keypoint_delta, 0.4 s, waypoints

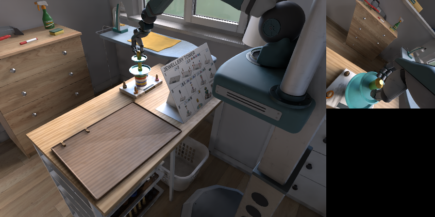R -140 483 1148, 6 100 -7, -64 10 76, 36, tips 15 21 124, 24 72 125, 6 72 125. Base. Camera 1534, 0 61 79, 100 0 0

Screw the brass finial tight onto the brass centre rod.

R474507457562479612537488554t500500500i500499500m500500500 B500500500
